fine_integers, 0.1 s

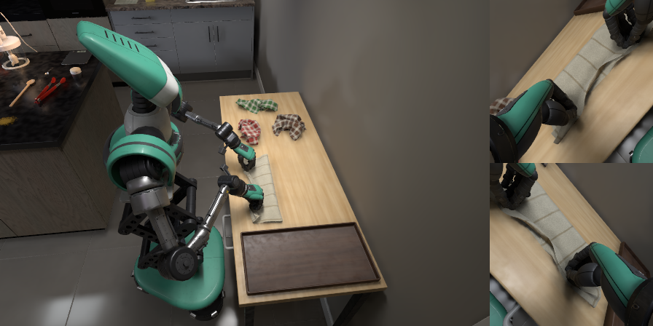R 375 -94 876, 0 0 -100, 95 31 0, 0, tips 15 48 123, 21 55 126, 3 49 125, -12 47 122, -28 49 109. L 372 105 877, -1 -1 -100, -95 31 1, 0, tips 13 -43 124, 17 -51 126, 4 -48 125, -13 -47 122, -28 -49 109. Base. Camera 268 -848 1863, 7 71 -70, 99 -10 0
37513,-9435,87604,-18401,-25410,-7,0,1458,4817,12289,2093,5513,12568,332,4880,12472,-1230,4702,12177,-2778,4881,10949,37217,10489,87663,18341,-25344,42,0,1310,-4288,12375,1699,-5105,12555,426,-4850,12488,-1272,-4671,12187,-2803,-4903,10930,0,0,0

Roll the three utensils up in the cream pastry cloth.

37200,-9440,87475,-18383,-25403,39,0,1727,6502,11511,2002,4315,12120,411,4418,12232,-1231,4701,12179,-2777,4876,10949,36930,10476,87618,18334,-25341,15,0,1776,-6289,11542,1922,-3644,11970,467,-4348,12233,-1271,-4659,12183,-2798,-4947,10934,-2,0,1
